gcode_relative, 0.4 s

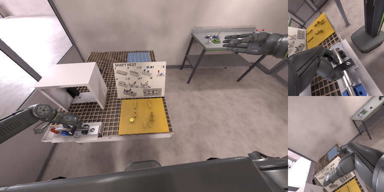R 456 -345 1455, 48 85 -21, 82 -52 -24, 81, tips 13 -10 103, 18 89 104, 3 90 105, -11 90 102, -24 88 86. L 380 397 1017, -4 26 -96, -11 96 26, 28, tips 13 -17 104, 19 -57 104, 5 -59 105, -8 -33 54, -18 -33 50. Base. Camera 126 -8 1599, 61 -6 -79, -10 -99 0

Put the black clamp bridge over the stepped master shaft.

T1 G91 G1 X0.5 Y0.0 Z-0.2
T2 G91 G1 X3.2 Y-20.2 Z24.5 A-2.2 B-3.5 C0.0 S33.2
T2 M100 (index) 0.4 -1.0 0.5
T2 M100 (middle) 0.0 1.3 0.3
